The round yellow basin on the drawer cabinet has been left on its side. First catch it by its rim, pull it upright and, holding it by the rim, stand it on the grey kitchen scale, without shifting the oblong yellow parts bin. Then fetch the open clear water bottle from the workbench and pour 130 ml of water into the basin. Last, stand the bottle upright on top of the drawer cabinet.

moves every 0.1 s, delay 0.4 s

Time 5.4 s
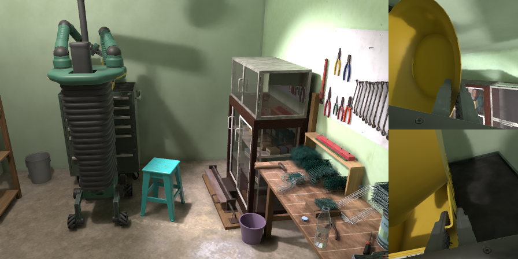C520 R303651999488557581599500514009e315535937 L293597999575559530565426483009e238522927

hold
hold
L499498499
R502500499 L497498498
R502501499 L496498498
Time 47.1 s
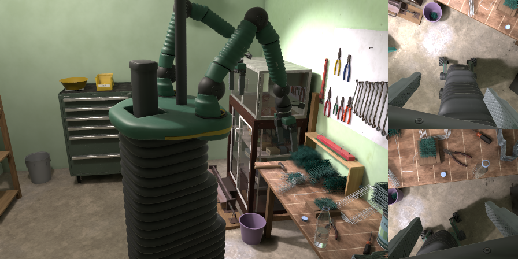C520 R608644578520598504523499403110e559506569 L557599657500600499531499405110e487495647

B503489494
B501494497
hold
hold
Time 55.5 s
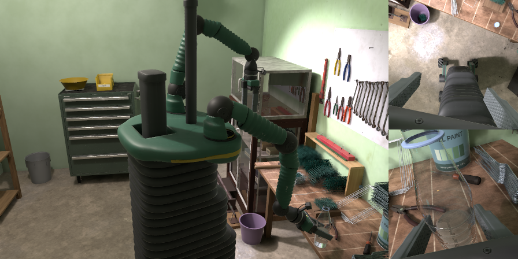C520 R653740552585553506507500400072e593625549 L571617641500600499525499403110e501513635

R499498501500500499497
hold
R499498500499500500497
R499498500
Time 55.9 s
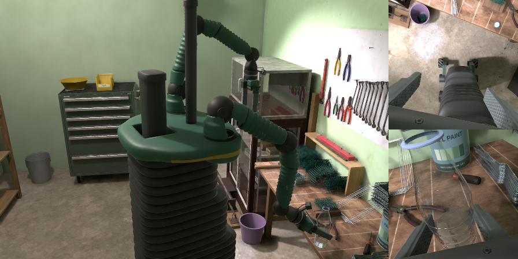C520 R653740552585553506507500400066e593625549 L571617641500600499525499403110e501513635

R499498500500500500497
hold
R499498500500500500497
hold
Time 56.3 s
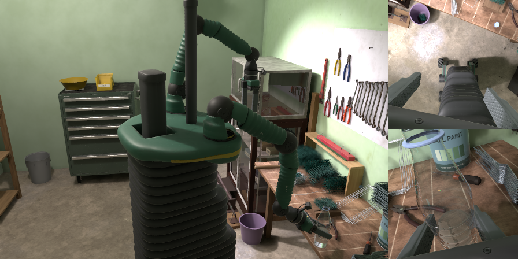C520 R653740552585553506507500400060e593626549 L571617641500600499525499403110e501513635

hold
R499498501500500500497
hold
hold
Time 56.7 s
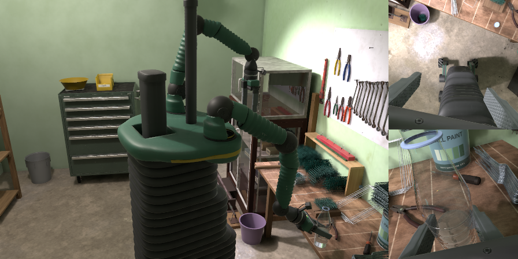C520 R653740552585553506507500400056e593625549 L571617641500600499525499403110e501513635

R499494500
R499488500
R500479500
R499472501
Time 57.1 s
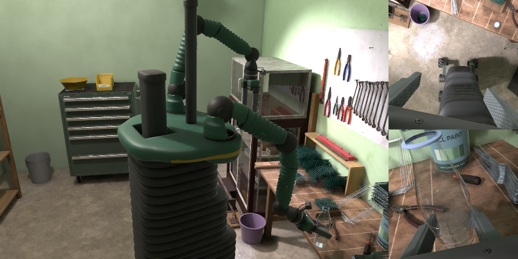C520 R653740552585553506507500400055e593625549 L571617641500600499525499403110e501513635

R499463501
R499456500
R500452500
R500452501
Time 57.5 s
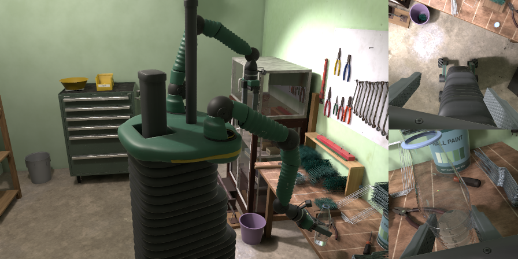C520 R653736552585553506507500400054e595621549 L571617641500600499525499403110e501513635

R499456502
R499460503500499499500
R498461505
R497459507500498499500
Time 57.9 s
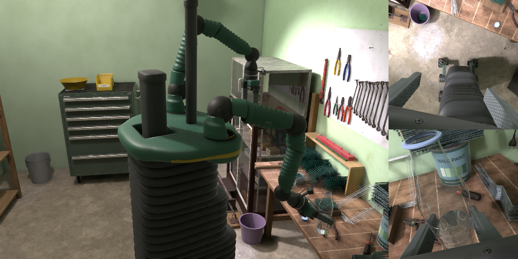C520 R653718552584553506507500400054e601604550 L571617641500600499525499403110e501513635

R496458510500497499500
R495457512500496499500
R494455514500496499500
R494454516500496499500
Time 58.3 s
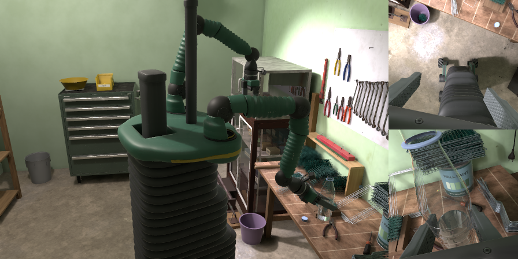C520 R653701553584553507508500400054e602587551 L571617641500600499525499403110e501513635

R493453520500495500500
R492451522500494500500
R491450524500493499500
R491450525500493499500
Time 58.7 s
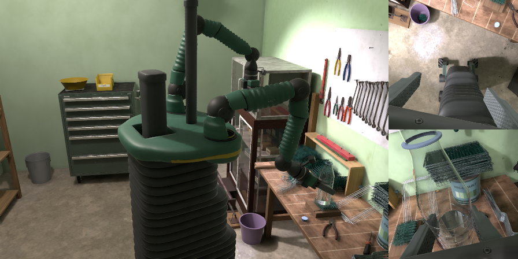C520 R651683557584553511513500401054e600569553 L571617641500600499525499403110e501513635

R491452525500493500500
R491455523500493500500
R491457523500493499500
R491458523500494499500
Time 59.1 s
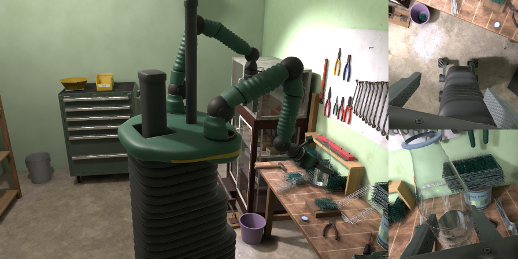C520 R648663566583553518522500402054e591549555 L571617641500600499525499403110e501513635

R491457523501494500500
R491457522501493500500
R491457522500493499500
R491459521500494499500
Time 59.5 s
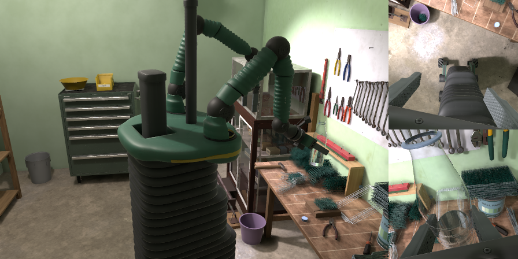C520 R644644577580553526532500405054e576531555 L571617641500600499525499403110e501513635

R493466518500495500500
R495475513500496500500
R497486507
hold
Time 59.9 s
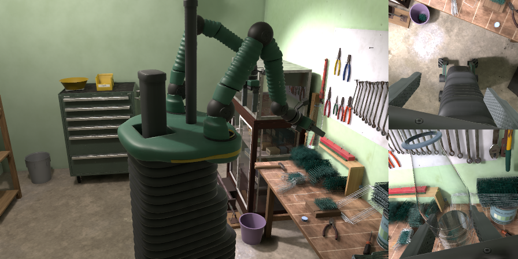C520 R641626586578553534541500409054e558518552 L571617641500600499525499403110e501513635

hold
hold
hold
hold
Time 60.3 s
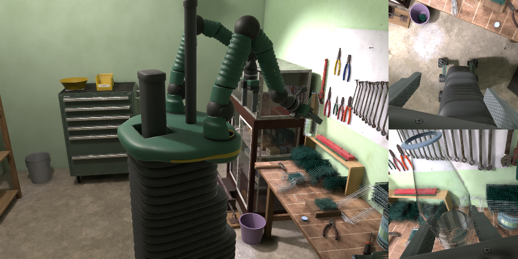C520 R638616592575553538545500411054e547514549 L570617641500600499525499403110e501513635

hold
hold
R498498500
hold
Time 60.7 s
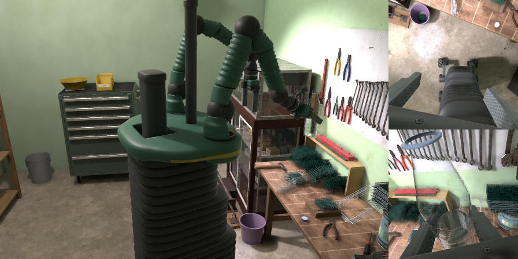C520 R639616592575553538545500411054e547514549 L571617641500600499525499403110e501513635

hold
hold
B499502501
B498507504
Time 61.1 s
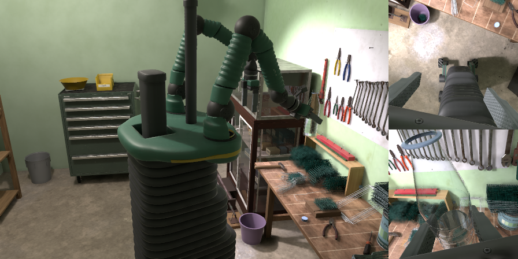C520 R639616592575553538545500411054e548514549 L571617641500600499525499403110e501513635

B497512507
B496517510
B495522513
B493527516
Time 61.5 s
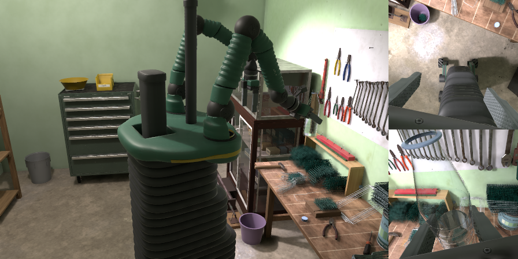C520 R638616592575553539546500411054e547514550 L570617641500600499525499403110e500513635

B492531518
B491535521
R497497500 B490538524
B488542526
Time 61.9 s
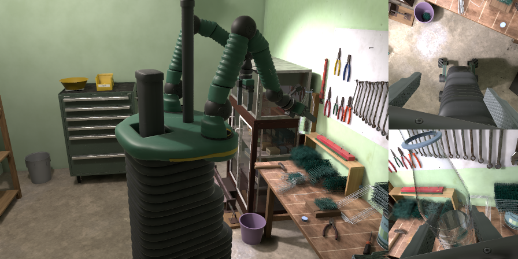C520 R633616602574553541548500412054e543514557 L564617649500600499528499404110e494513641

B487546528
B486550530
B485554532
B484557534
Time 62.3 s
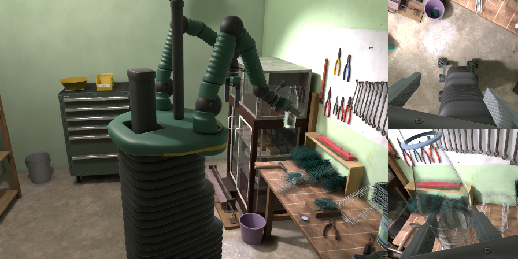C520 R620616624571553546554500416054e533514573 L548617666500600499535499406110e479513653

B484559536
B483561537
B482564538
B482565539
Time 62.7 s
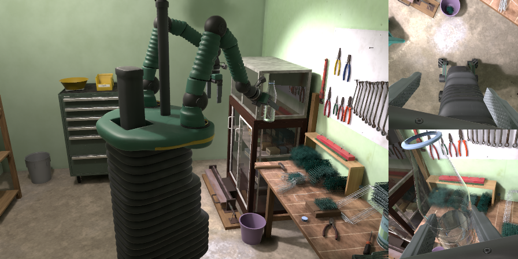C520 R600616652567553552561500421054e518514594 L524617687500600499543499410110e456513668

B481567540
B480568541
B480569542
B480569542
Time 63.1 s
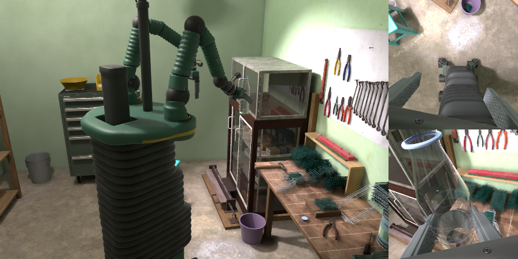C520 R571616686560553559570500429054e496514617 L491617712500600499553499415110e426513685

B480569542
B480569542
B481569541
B481568541
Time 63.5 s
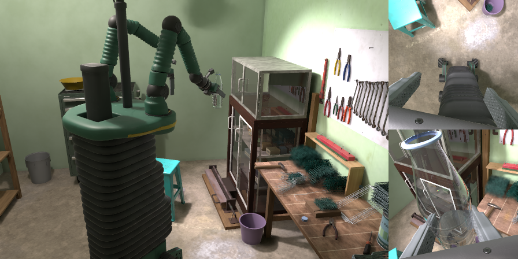C520 R534616718552553567579500438054e469514641 L452617734500600499564499423110e391513698

B481566540
B481565539
B482563538
B483561537
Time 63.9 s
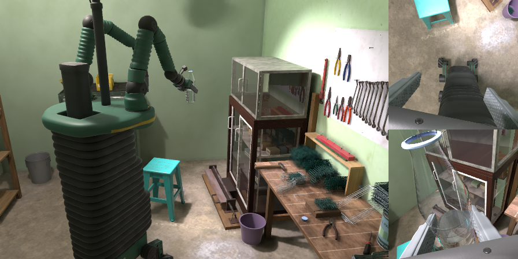C520 R493616746543553573586500449054e439514661 L409617751501600499573499432110e354513708

B484558536
B485556534
B485553532
B486549529
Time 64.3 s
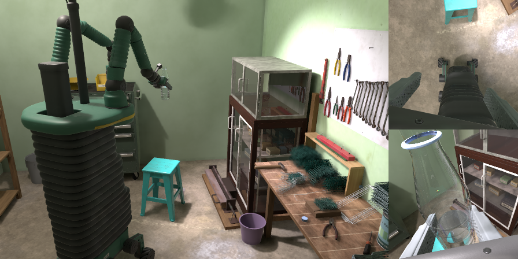C520 R450616767534553578592500460054e408514676 L367617761501600499581498442110e317513712

B488545527
B489542526
B490538523
B491534520
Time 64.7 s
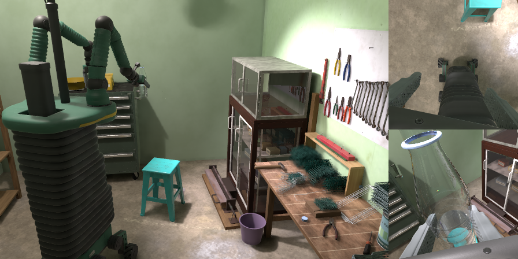C520 R412616781525553581595500470054e380514686 L330617767501600499587498451110e286513712

B492530518
B493526515
B495521512
B496515510
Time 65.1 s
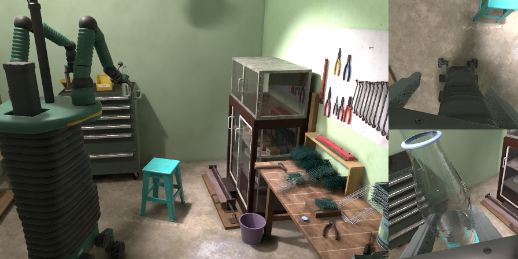C520 R382616789519553583598500478054e358514691 L302617768501600499591498458110e263513710

B497510507
B498506504
B500503501
B504502500
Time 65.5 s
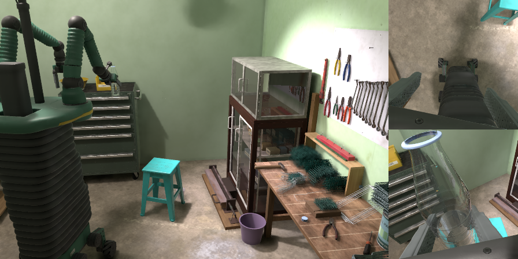C520 R364616792515553583599500483054e344514694 L284617767501600499593498462110e248513707

B509505500
B514509500
B519512501
B524515501
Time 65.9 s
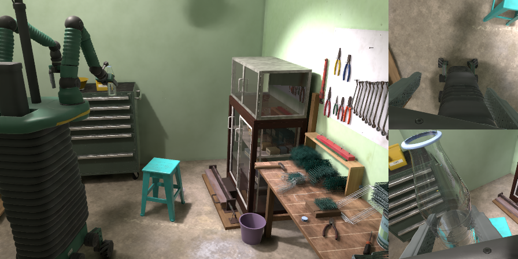C520 R359616793513553584599500484054e341514694 L280617767501600499593498464110e245513707

B528518501
B532520502
B536522502
B541525502
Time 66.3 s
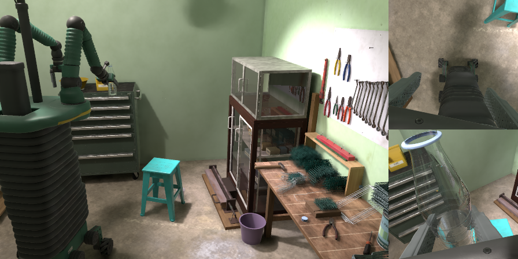C520 R358616799513553584599500484054e338514701 L279616773501600499593499464110e242513713

B545528502
B547529502
B550531502
B553533502
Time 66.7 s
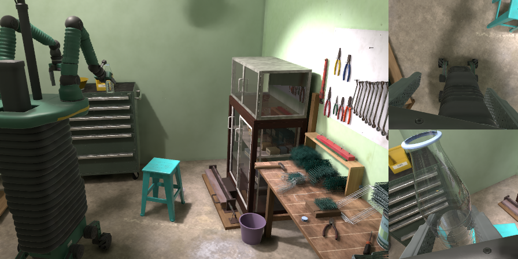C520 R350616815513553584599500485054e331514716 L271617788501600499593499464110e235513728

B556535503
B557536503
B558537503
B559537503
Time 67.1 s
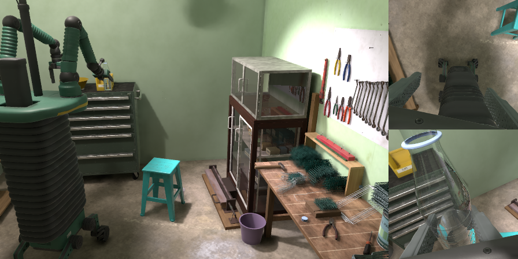C520 R340616838512553584599500486054e321514740 L260617812501600499594499465110e225513751

B561537502
B561537502
B560538503
B559538503
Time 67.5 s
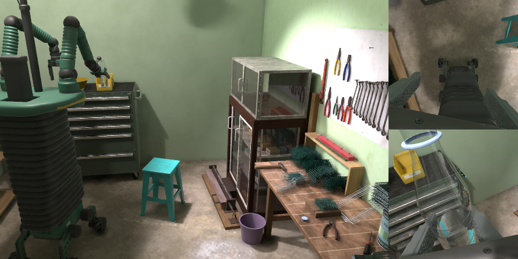C520 R326616867511553584599500487054e309514768 L247617839501600499594499466110e212513778

B558537503
B557535503
B555534502
B553533502
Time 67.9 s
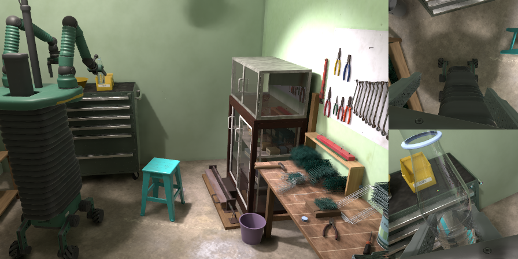C520 R312616897511553584599500487054e296514798 L234617869501600499594499466110e199513807

B550531503
B547529502
B544527502
B540525502
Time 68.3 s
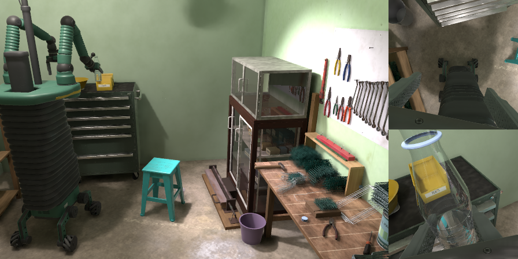C520 R298616925510553584599500488054e283514826 L219617896501600499594499467110e186513834

B536523502
B532520501
B528517501
B523514501
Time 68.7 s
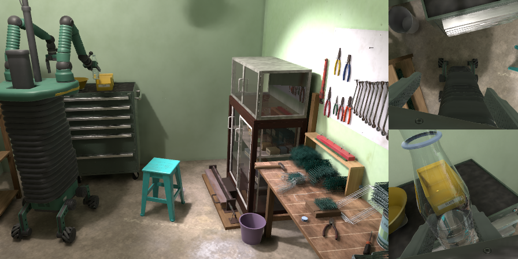C520 R286616949510553584599500489054e272514849 L208617919501600499595498468110e175513857

L502498497 B518512501
B513509501
B508505500
B504502500
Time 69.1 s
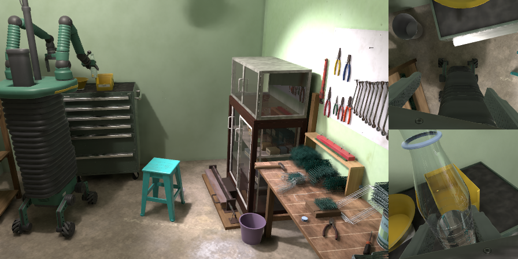C520 R278616965509553584599500489054e264514865 L200617935501600499595498468110e167513873

hold
hold
hold
hold
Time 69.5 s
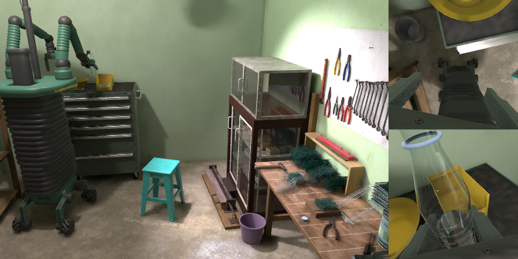C520 R274616972509553584599500489054e261514872 L196617942501600499595498468110e164513879

hold
hold
hold
hold
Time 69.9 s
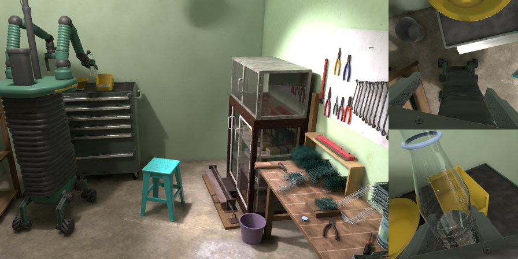C520 R275616971509553584599500489054e261514872 L197617941501600499595499468110e164513880

hold
hold
Re505500500
R498498499500500499500 L499499501501502500500
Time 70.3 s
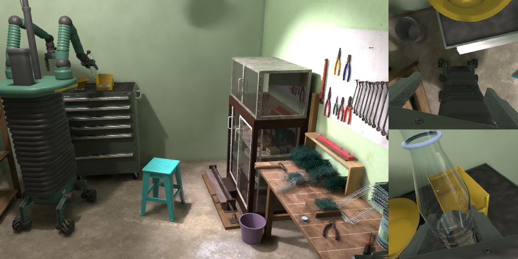C520 R275616972509553584599500489054e261514872 L197617942501600499595499468110e164513880

R497499500499499496500 L497499506502506501500
R494500502498498493500 L495499512503512501500
R490501505497497490500 L493500520505519502500
R487502506497496488500 L492501525506523502500
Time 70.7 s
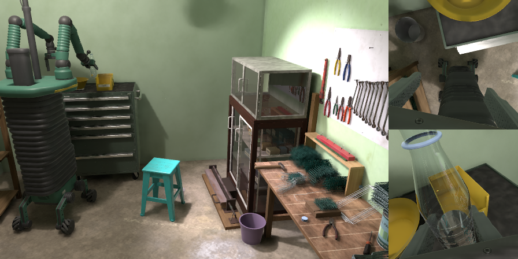C520 R275616972509553584599500489054e262514872 L197617942501600499595499468110e164513880

R487502506497496487500 L492501527507525502500
R488501506496496486500 L492500527507525503500
R488501505496496486500 L492500527507525503500
R488501505497496487500 L492500527507525502500
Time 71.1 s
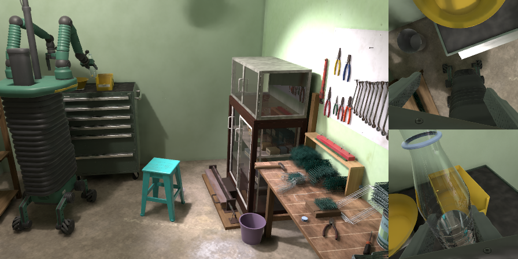C520 R273617973512554583599490492055e260514874 L195617947499600504588502452110e164514882

R488502506497496487500 L492500527508525502500
R488502506496496486500 L493500526508525502500
R488501506496496486500 L493500526507525503500
R488501506497496487500e491506511 L493500527507525503500
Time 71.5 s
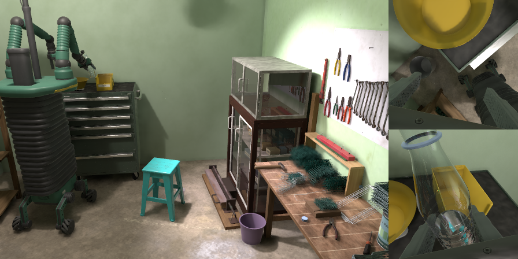C520 R268619976518556581595470500055e256515877 L192618960499599513563511423110e164515886

R488501506497496487500 L494500530508527502500
R489502506496496486500 L494501532508528502500
R489501506496496486500 L493503531508528503500
R488501506496496486500 L494504531508527503500
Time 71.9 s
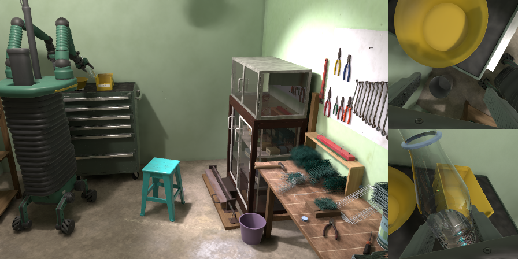C520 R263620980525556579587451507055e251517882 L189619972503597523530521407110e162517891

R486502507496495485500 L495505531507525502500
R486502508496495483500 L495507530507523502500
R487503507496496483500 L496509528506520502500
R488504506496496484500 L498511527506518501500
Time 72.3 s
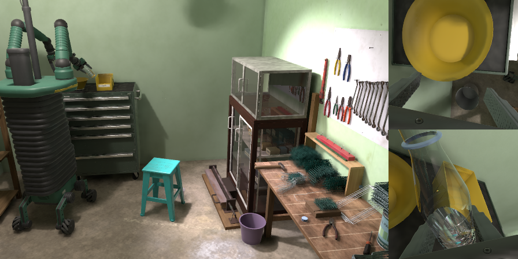C520 R258622983532555577575435515055e246520886 L187620986510595531489532406110e158520898

R491505505497496485500e490514515 L499512526505516501500
R493505504497497487500e496514517 L499513526505514501500
R496506502498498489500e497513516 L500515525504512501500
R497507501499498489500e495514515 L501516524503510501500
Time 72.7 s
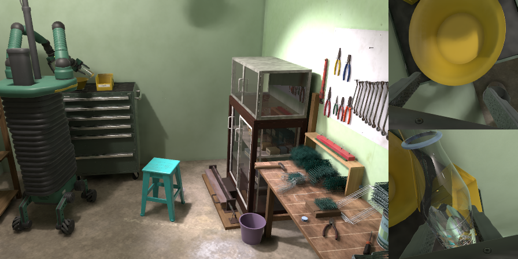C520 R252624987539551576556421524055e238524891 L185624999519592534457539419110e151527908

R500509500499499489500e495517516 L501518523503507501500
R501511499499500490500e496518517 L502521523503506501500
R502510498499500491500 L504525525502505500500
R501507498500500493500 L505528529502504500500
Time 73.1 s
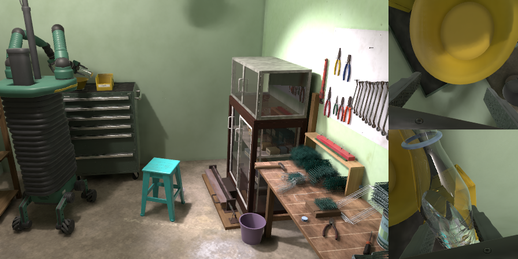C520 R249627989546546576538412530055e235530897 L184630999525590535440543433110e146537918

L504530531502504500500
R501499499500500499500 L504529529502504501500
L504523522502503501500
L503515514
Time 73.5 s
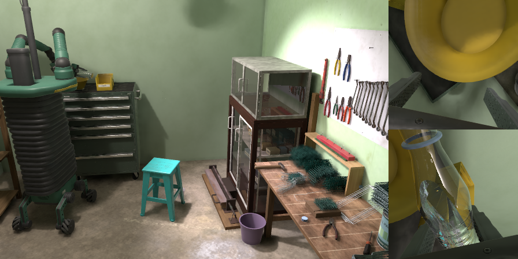C520 R248632989552540576523408532055e233537904 L185640999528590535433544441110e146552928

L502505506
L501499500501500500500
hold
R501498498
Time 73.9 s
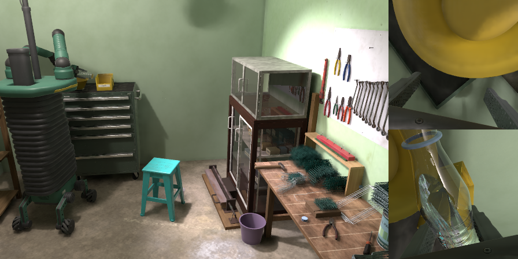C520 R248633990553538576520408533055e231538905 L186653999529589534429544445110e152574937

hold
hold
R502498499 L502498497
R503498499 L503497496
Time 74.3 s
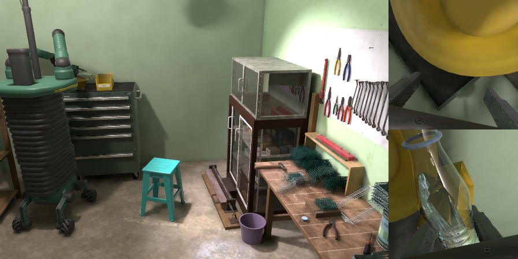C520 R248633989553538576520408533055e232538905 L186655999530589534429545446110e154579938

hold
hold
hold
hold
